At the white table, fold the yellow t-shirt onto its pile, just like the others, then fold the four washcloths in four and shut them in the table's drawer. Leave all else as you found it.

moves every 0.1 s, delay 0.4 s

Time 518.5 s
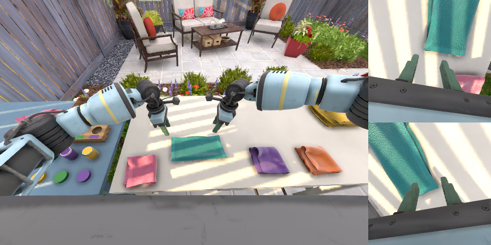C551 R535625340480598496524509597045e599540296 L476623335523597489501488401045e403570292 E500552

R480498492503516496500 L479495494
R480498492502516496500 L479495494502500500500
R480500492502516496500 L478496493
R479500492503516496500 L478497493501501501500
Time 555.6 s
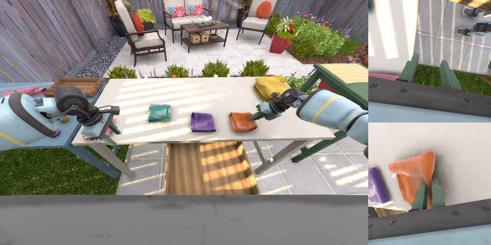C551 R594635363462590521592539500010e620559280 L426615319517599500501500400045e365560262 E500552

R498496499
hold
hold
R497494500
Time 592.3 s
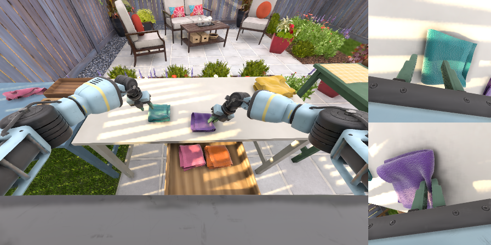C551 R538643363456589513590544504011e596565294 L444633382516595527598481507050e408565296 E500552

R498486500500500497504
R497484500500500497500
R497484500500500497500
R496484500500500496500
R495485499500500496500
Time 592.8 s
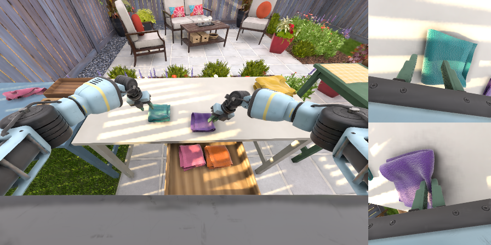C551 R537640363458590513591541504010e597561295 L444633381516595527598481507050e408565296 E500552

R495488498500500497500
R496491499
hold
hold
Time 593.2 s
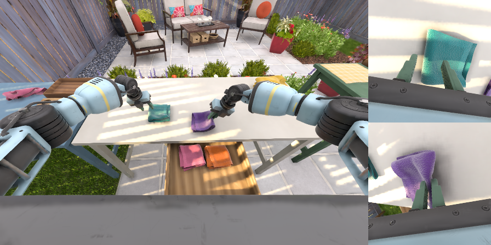C551 R535633363463592513593537504010e596556296 L444633382516595527598481507050e408565296 E500552

R500500500
hold
R500499500500500499500
R498493500
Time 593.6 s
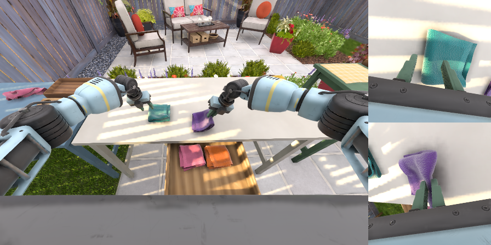C551 R534630363465593513594535504010e596554297 L444633381516595527598481507050e408565296 E500552

R495485499500501499500
R492478498
R490474497500502498500
R489476495500502498500e497480503
R488480492
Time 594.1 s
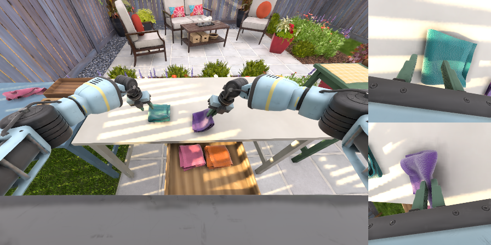C551 R533627363466593513594534503010e596552297 L444633381516595527598481507050e408565296 E500552

R487483485
R486485477
R486487466500501501500
R486489458500501502500 L500500500
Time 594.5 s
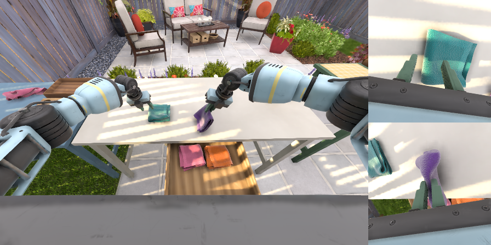C551 R529616360469594514595532501010e596544298 L444633381516595527598481507050e408565296 E500552

R486491455
R487494454499499502500
R488497456499499502500e509493494
R489501458499500503500e507495495
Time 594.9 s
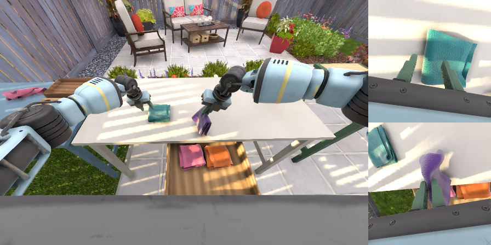C551 R522610347467593515594533500010e601539295 L444633382516595527598481507050e408565296 E500552

R489504459500500504500e506499496
R489508457500500504500
R490510457499500504500
R490511459499500505500
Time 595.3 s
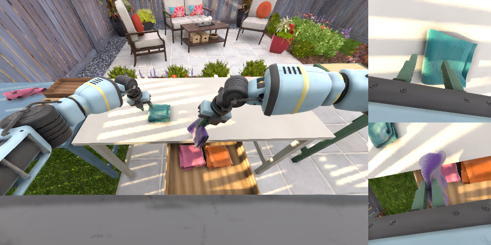C551 R517609328465592514593536500010e605536293 L444633382516595527598481507050e408565296 E500552

R491513461500500505500e502513499
R492514465500500504500e500516500
R492516469499500504500e499520500
R491517473499500505500
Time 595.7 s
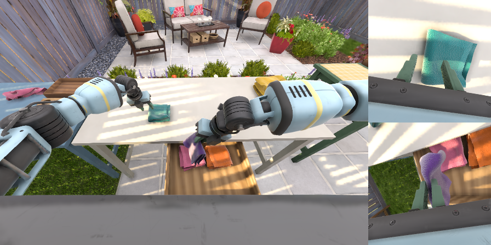C551 R512613309459590514591541500010e607540292 L444633382516595527598481507050e408565296 E500552

R492520476500500505500
R493523479500500505500
R494524484500500505500
R495523488500500504500e500524495
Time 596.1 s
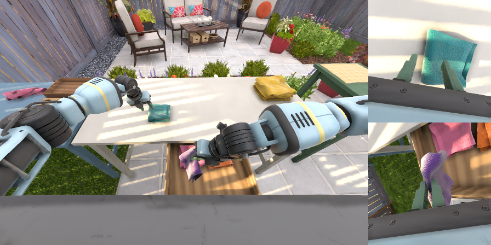C551 R509620295454588514588547500010e607548292 L444633382516595527598481507050e408565296 E500552

R499521493500500503500e501517494
R504518497e505513493
R509515499500500502500e509509491
R512513499e512506490
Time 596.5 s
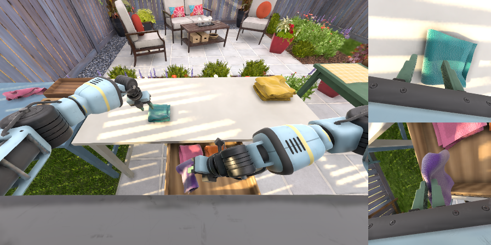C551 R506630288448584514585552500010e607560289 L444633382516595527598481507050e408565296 E500552

R516510500e514501488
R520509500e516498487
R522507501
R523507501
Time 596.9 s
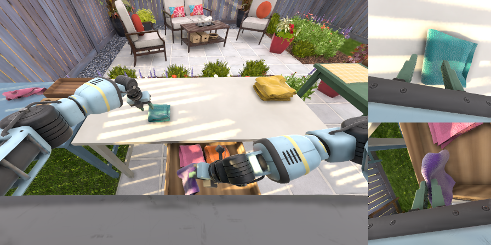C552 R509637287446583514584554500010e611564286 L444633381516595527598481507050e408565296 E500552

R522506500e519501480
R522508500
R522508500500500499500
R521508500
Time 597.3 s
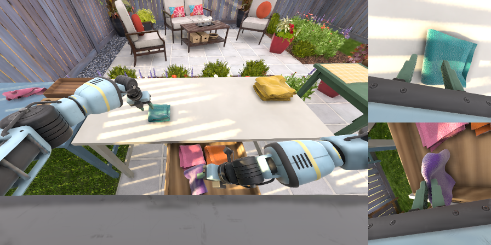C551 R518640287446583514584554500010e618563280 L444633381516595527598481507050e408565296 E500552

R521509501500500498500e513501483
R520510500500500498500e511502484
R519510500500500497500e508499489
R518510500500500497500e506497493
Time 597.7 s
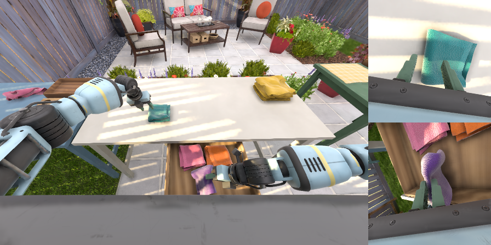C551 R528644287447584514584554500010e625563272 L444633382516595527598481507050e408565296 E500552

R514509500500500497500e504498495
R510507501e502499497
hold
R502501500
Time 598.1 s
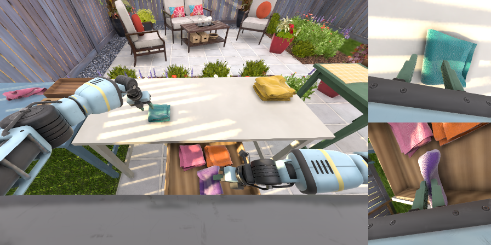C551 R537649287450586513587550500010e629563267 L444633382516595527598481507050e408565296 E500551

hold
hold
hold
hold
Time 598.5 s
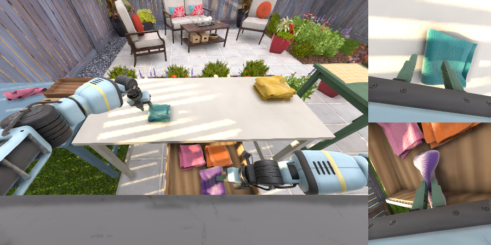C551 R539650287452586514587549500010e630562266 L444633382516595527598481507050e408565296 E500552

hold
R503503500500500499500
R507506500500500498500
R512509501500500496500
R515512502500500496500e504505492
R516514502500500495500
R516514501500500495500
R516514502501501494500
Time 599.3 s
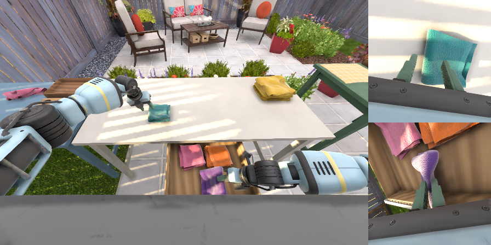C551 R541652287453587514588547500010e630562266 L444633382516595527598481507050e408565296 E500552

R516515502501501494500
R515514501500500493500
R514513501500500493504
R513512501500500493500
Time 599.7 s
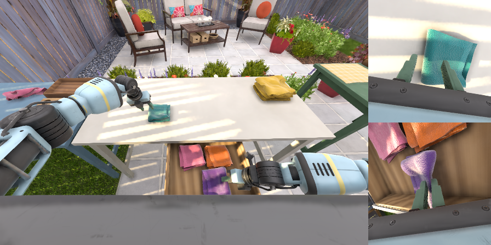C551 R548658288460591514591541501009e631564263 L444633382516595527598481507050e408565296 E500552

R513511501500500493500e497501504
R510509501500500494500e497500505
R506506501500500496500
R504503500
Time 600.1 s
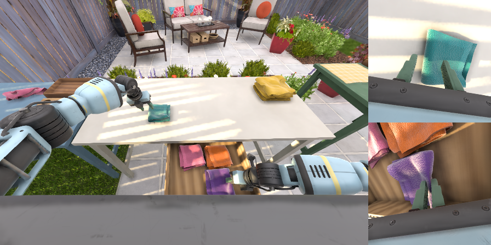C551 R555664288469594514595531500009e631566263 L444633382516595527598481507050e408565296 E500552

hold
hold
hold
R501500500500500500510
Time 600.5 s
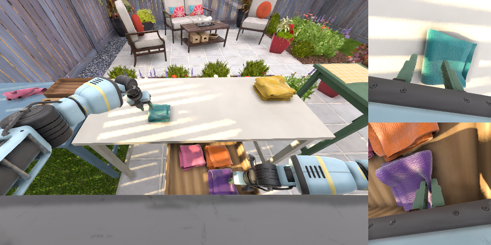C551 R558667289476596514597524500009e630566265 L444633382516595527598481507050e408565296 E500552

R503500500500500500516
R505499500
R505499500500500499514
R505499500500500497500
R506498500500500496508
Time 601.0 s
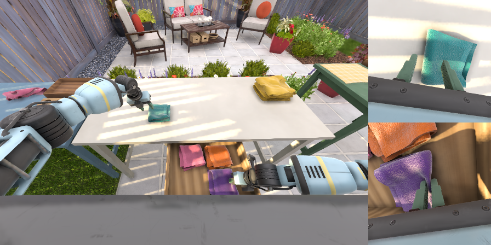C551 R559667288476596514597524500016e630566264 L444633382516595527598481507050e408565296 E500552

R506497500500500497500
R504495500500500497503
R503490500500500496500
R502486500500500497500
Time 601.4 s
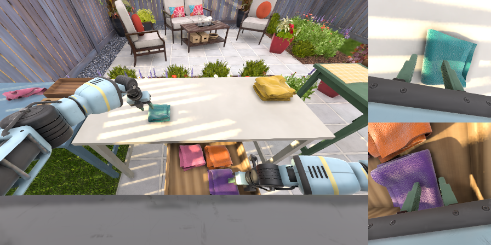C551 R561667288478597514598522500043e631565264 L444633382516595527598481507050e408565296 E500552

R501490500500500498500
hold
hold
hold
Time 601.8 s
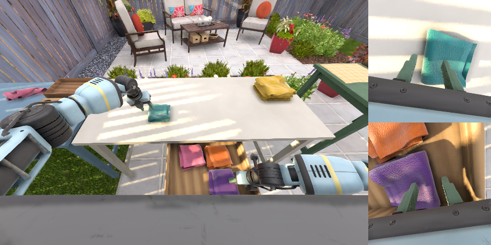C551 R563663288483598514599517500048e632563263 L444633382516595527598481507050e408565296 E500552

R500491500
R501481499499500500500e503488499
R502472500499500499500
R503466500498499499500
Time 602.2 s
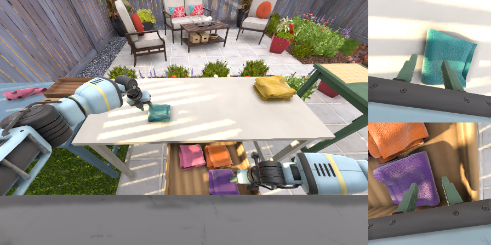C551 R563662289485598514599516500048e632563263 L444633382516595527598481507050e408565296 E500552

R504467500498497499500
R506471500498495499497 L500501500500499500500
R514475502498490499500 L500504500500498500500
R522477504498485499500 L501506500500497500500
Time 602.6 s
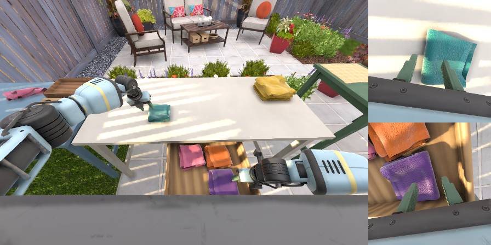C551 R564652288485598513599515500048e635556261 L444633382516595527598481507050e408565296 E500552

R528480505499482499500 L501509500500496500500
R531483506499482499497 L500511500500496501500
R530486506498482499500 L500511500500497501500
R526489505498482499500 L501509500500497500500
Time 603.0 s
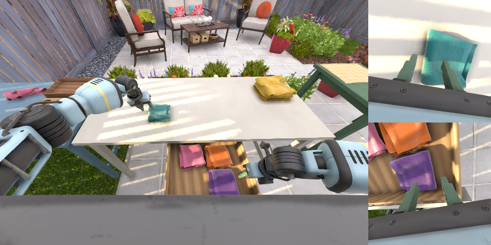C551 R568640289485599508598514511045e639550254 L444634382516595527598481509050e409565296 E500552

R521492504499484499500 L500508500
R516494503499486499497 L500507500
R513496502499486499500 L500506500
R512496502499486499500 L500506500
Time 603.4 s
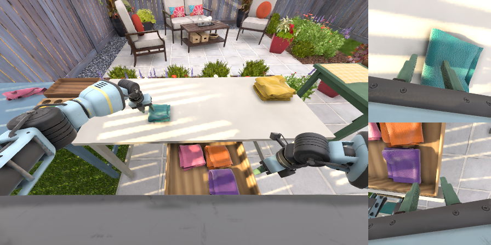C551 R581632291484599502592514537042e643546244 L444638382514595528597482514050e410567296 E500552

R510497502499487499500e500494502 L500505500
R508498502499487499500e499495504 L500505500
R505499502499490499500 L500504500
R502500500499493499500 L500503500
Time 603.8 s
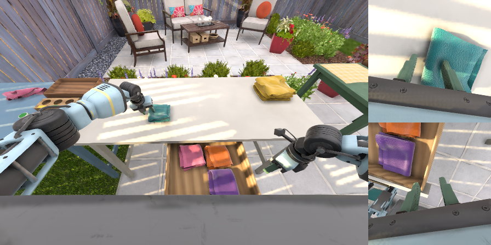C551 R588630292485599497582514556039e643546241 L444641382514595528597482515050e411569296 E500552

hold
R500500500500499500500
hold
hold
